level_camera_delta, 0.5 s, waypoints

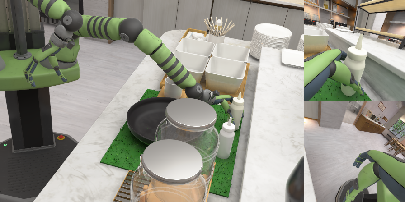R -338 723 1221, 3 100 2, -94 4 -33, 102, tips 15 -18 143, 23 98 144, 7 99 144. L 457 948 1369, 61 71 -35, -62 16 -77, 58, tips 15 -3 149, 24 -73 144, 5 -79 146. Camera 1013, 4 54 84, 100 -7 0

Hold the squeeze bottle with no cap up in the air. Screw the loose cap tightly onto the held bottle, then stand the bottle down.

R500500500500500500501t500501500i500500500m500500500 L483466513500500500557t500530493i499468499m501475498
